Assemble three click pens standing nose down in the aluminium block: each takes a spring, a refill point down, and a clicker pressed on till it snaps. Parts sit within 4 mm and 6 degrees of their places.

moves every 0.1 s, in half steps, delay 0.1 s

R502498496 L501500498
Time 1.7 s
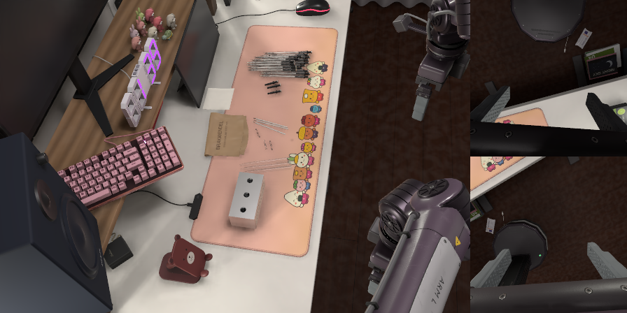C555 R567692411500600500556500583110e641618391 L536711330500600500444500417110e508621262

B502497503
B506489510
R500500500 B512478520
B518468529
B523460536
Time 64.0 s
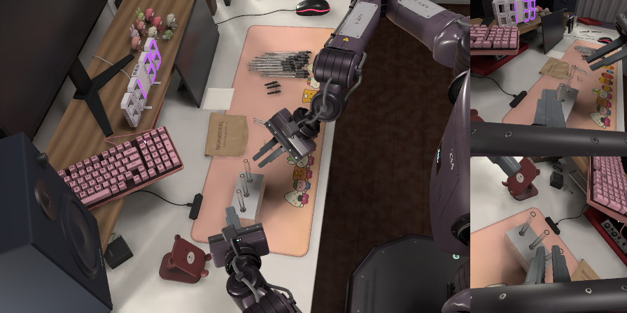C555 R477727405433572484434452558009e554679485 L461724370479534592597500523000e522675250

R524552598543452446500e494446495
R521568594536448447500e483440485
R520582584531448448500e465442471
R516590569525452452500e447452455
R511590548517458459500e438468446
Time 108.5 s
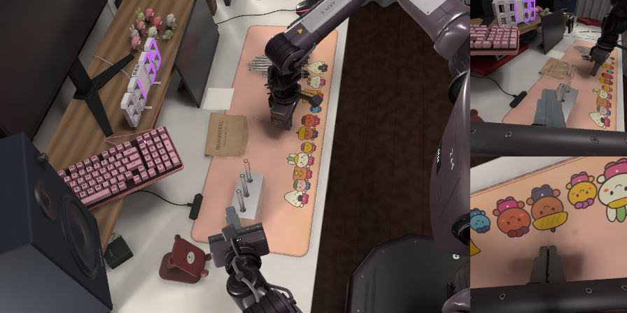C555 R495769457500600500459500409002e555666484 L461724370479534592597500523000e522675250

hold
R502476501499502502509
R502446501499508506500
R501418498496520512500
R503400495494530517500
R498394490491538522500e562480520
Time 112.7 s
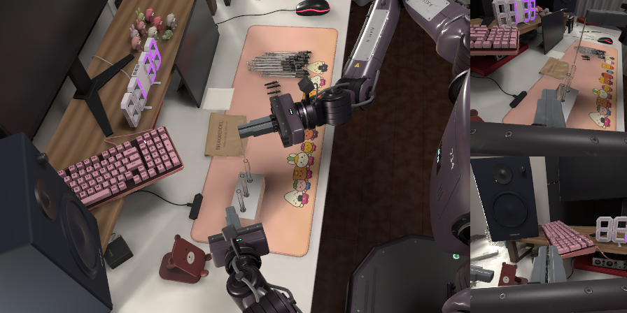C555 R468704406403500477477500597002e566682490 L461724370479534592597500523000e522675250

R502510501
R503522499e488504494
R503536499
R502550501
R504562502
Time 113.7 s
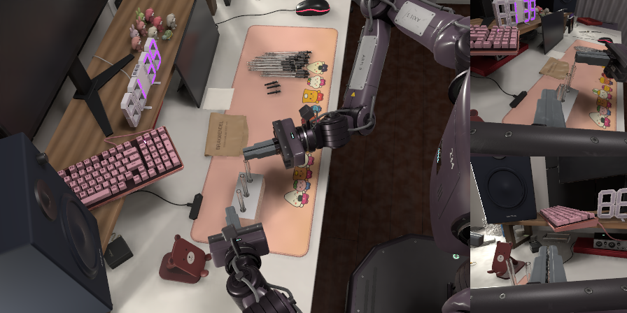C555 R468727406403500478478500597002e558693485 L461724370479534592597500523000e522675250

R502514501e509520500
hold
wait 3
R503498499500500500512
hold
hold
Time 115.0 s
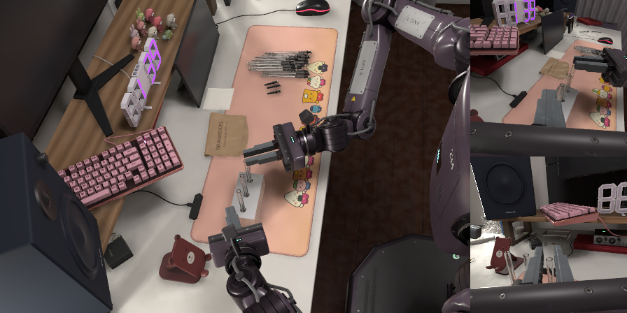C555 R469729406403501477477498597014e560696485 L461724370479534592597500523000e522676250

R529494510536498491500
R527492514556494486500
R522494518570490482500
R522494523574484479500e559428526
R521494529574480479500
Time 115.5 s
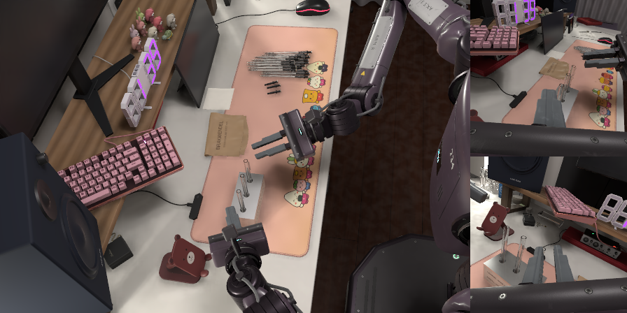C555 R475728410406527477467452581014e573682492 L461724370479534592597500523000e522675250

R521496538568478481500
R520498544566474480500
R521500556568468477500
R524502571569462475500
R524506584570456473500
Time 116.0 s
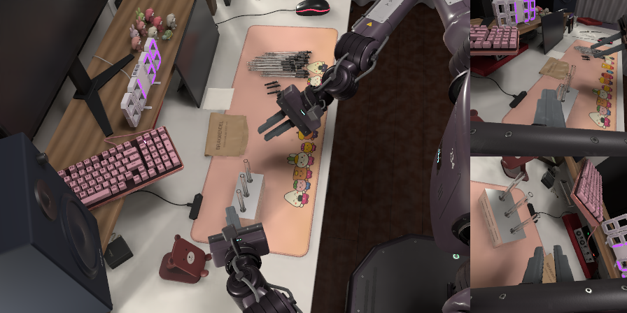C555 R481727425420557481440424524014e586672494 L461724370479534592597500523000e522675250

R524510593568450472500
R523514600562446471500e512480499
R525520605558442471500
R523524608553438471500
R523532613548434468500
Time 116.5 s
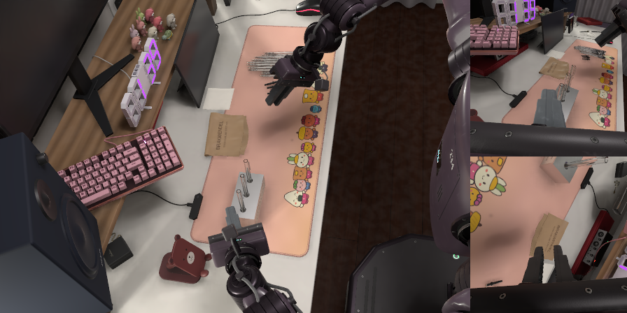C555 R487731453448584488432450447014e590669494 L461724370479534592597500523000e523676250

R523540613543430468500
R523548608539428468500
R520558600533428465500e432472488
R517564590529426465500e418466480
R512570569521430468500e412478475
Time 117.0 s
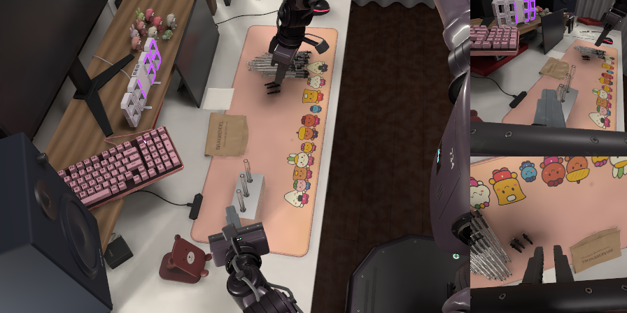C555 R492746483483598495478492403014e576663492 L461724370479534591597500523000e522675250

R510572550516438470500
R507564530510458480500
R504552513504482493500
R504530505501496498500
R504508500
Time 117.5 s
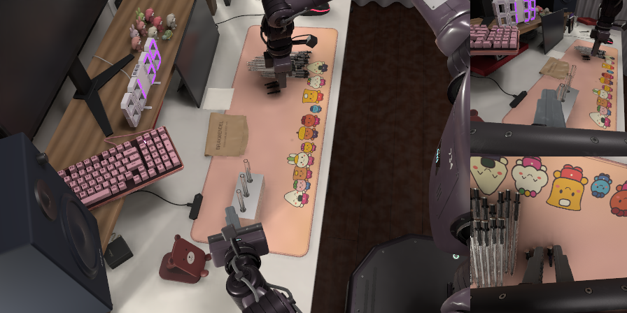C555 R494761491500600500510500401014e563664488 L461724370479534591597500523000e523675250

hold
hold
hold
hold
R491510495500502500500
R483522494500504500500
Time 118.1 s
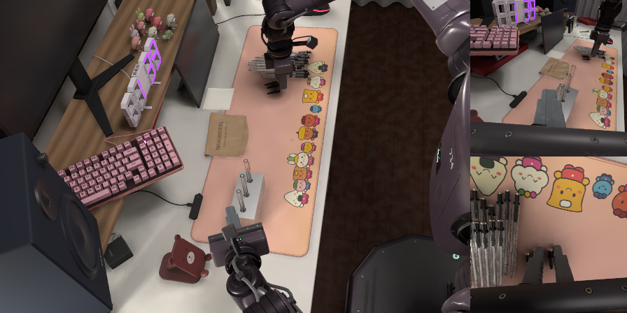C555 R493762490500600500509500400014e562665487 L461724370479534592597500523000e523675250

R487528495e480524494
R496528498e489530499
R503518499e492518498
R503506499e494510499
R501500498e493502496
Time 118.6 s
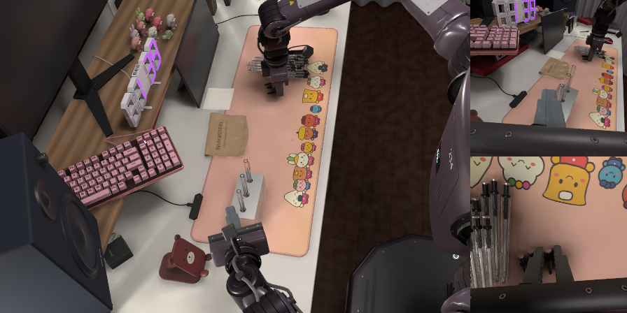C555 R491768490500600500508500400014e559670487 L461724370479534592597500523000e523675250

Re495500497
hold
R503498499500500500486
R503500499
hold
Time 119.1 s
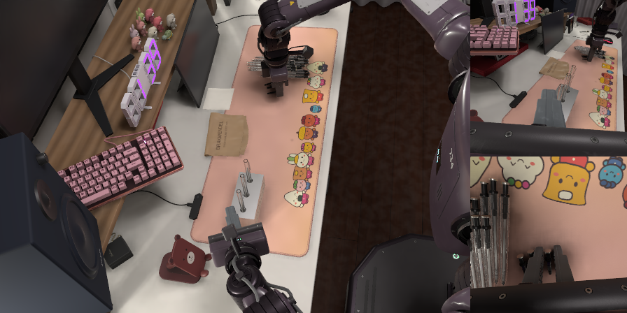C555 R491769490500600500508500400014e559669487 L461724370479534592597500523000e523675250

hold
R503498499
hold
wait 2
R501474498
R500446496501502503500
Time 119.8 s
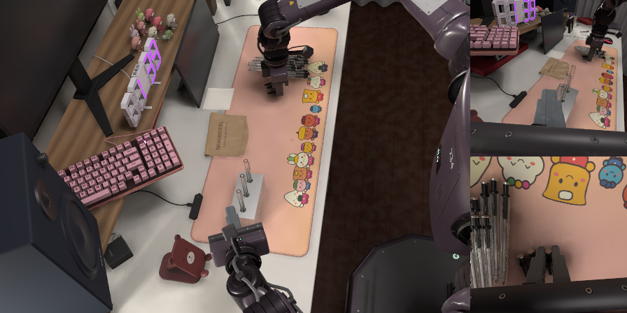C555 R491767490500600500508500400009e560669487 L461724370479534591597500523000e523675250

R499422488498514508500
R499410479495530513500
R496410469489550521500
R491414460484564528500
R488422449477570531500
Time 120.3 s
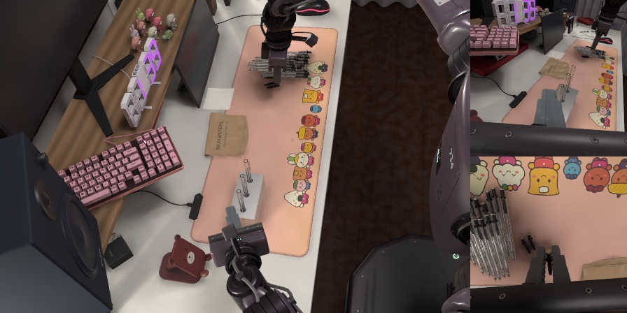C555 R489746484486599496479493402009e574666492 L461724370479534592597500523000e523675250

R485430438473572531500
R481438427468570528500
R479444418463568528500
R478452408459566528500e528510503
R476458402454564528500e520502501
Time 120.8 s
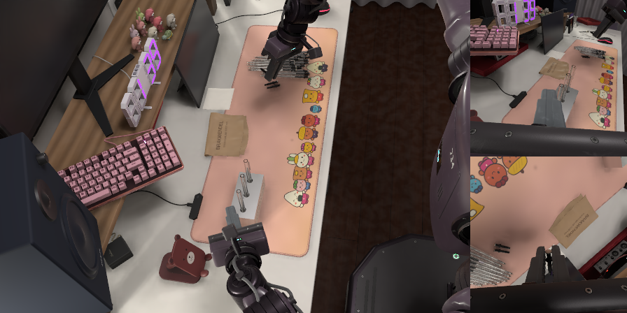C555 R484728465453588489431456443009e588670494 L461724370479534592597500523000e522675250

R474464397449560525500
R473470390444556525500
R471476386441554524500
R470480383438550524500
R472484384434544523500
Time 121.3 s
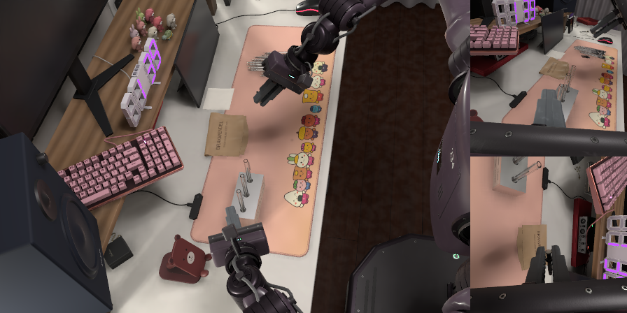C555 R476720435426566483432428515009e584671494 L461724370479534592597500523000e522675250

R472488384432540523500e429504489
R473492387430536523500
R473496394428532522500
R477502409432524519500
R482504426437518517500e439580471
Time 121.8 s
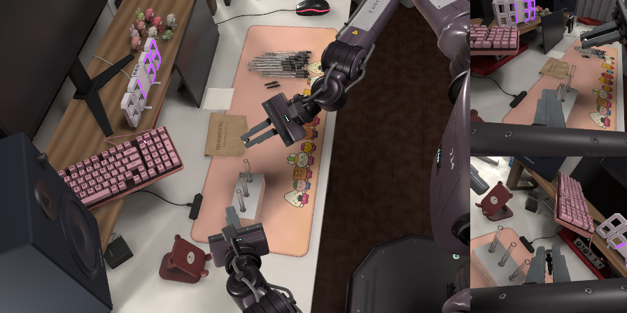C555 R468717403409535478462450578009e563677489 L461724370479534592597500523000e522675250

R485506436438516515500e445598463
R487508446438514515500e438588450
R488510453447510516500e441572445
R490516463468506510500e455554452
R495516475486502506500e470530467
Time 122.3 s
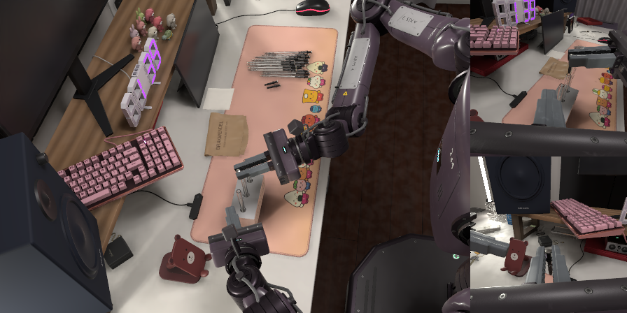C555 R464720387403511477477496597009e549698477 L461724370479534592597500523000e522675250

R499508488
R501500498499500502500
hold
hold
R502504501
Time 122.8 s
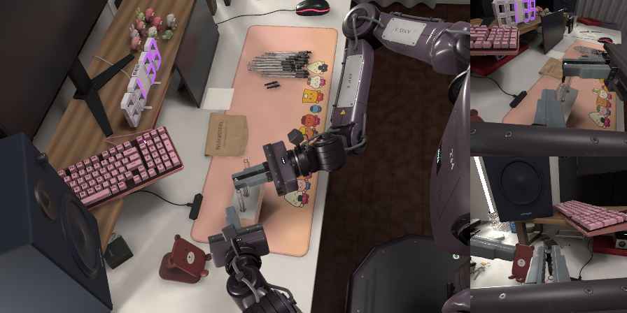C555 R463721385403508478478500597009e547700475 L461724370479534592597500523000e523675250

R502510501
R502510501
R502508501
R503510499
R504508500
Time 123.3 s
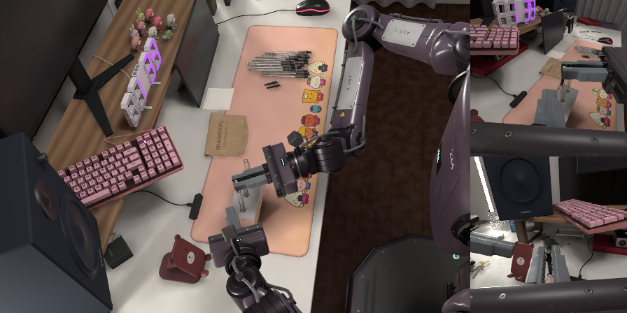C555 R463724385403508478477500597009e547701474 L461724370479534592597500523000e522675250

R504504502
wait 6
R504498502
hold
hold
hold
